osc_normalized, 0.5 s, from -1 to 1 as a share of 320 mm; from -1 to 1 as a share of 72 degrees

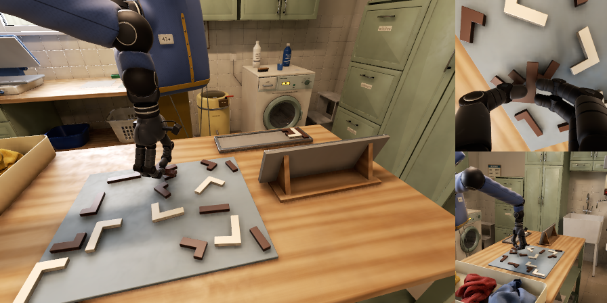R 669 -345 60, 0 0 -100, 62 -79 0, 12, tips 0 -18 159, 15 17 160, -15 16 160. Camera 1202 -486 430, -69 51 -52, 60 80 -1

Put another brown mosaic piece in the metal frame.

[0.058, 0.436, 0.023, 0.003, -0.002, 0.098, 1.00, 0.000, 0.000, 0.000, 0.000, 0.000, 0.000, 0.000, 0.000, 0.000]
